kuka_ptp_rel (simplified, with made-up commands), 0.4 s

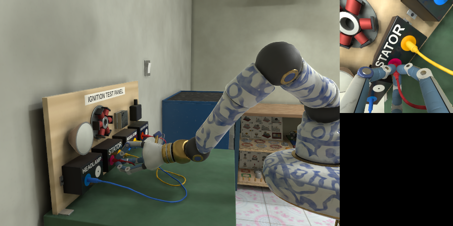R joints -59 64 -44 115 24 -50 -149, 673 152 77, 98 0 -21, -21 0 -98, 5, tips 0 -9 143, 6 6 144, -11 9 144. Torso joints 531. Base. Camera 340 888 378, 22 -96 -18, -97 -23 0

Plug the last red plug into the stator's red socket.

PTP_REL {A1 -0.15, A2 -0.36, A3 0.23, A4 0.69, A5 0.15, A6 -0.48, A7 -0.23}
GRIP(18.4)
SET_thumb({thumb_x 0.0, thumb_y 1.3, thumb_z -1.3})
SET_index({index_x -1.1, index_y 0.2, index_z -2.1})
SET_middle({middle_x 1.2, middle_y -0.8, middle_z -2.2})
SET_base({forward 0.4, left 0.0, turn_left -0.05})
